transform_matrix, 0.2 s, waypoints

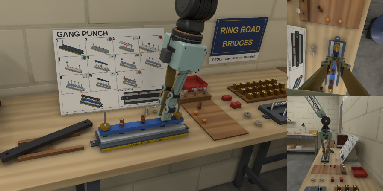R 795 298 79, 0 16 -99, -100 0 0, 13. Camera 142 645 533, 81 -33 -48, -35 -94 6
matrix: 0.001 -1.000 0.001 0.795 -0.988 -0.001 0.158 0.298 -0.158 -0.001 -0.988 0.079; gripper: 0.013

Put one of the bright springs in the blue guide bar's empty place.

matrix: 0.002 -1.000 0.002 0.795 -1.000 -0.002 0.015 0.302 -0.015 -0.002 -1.000 0.078; gripper: 0.000
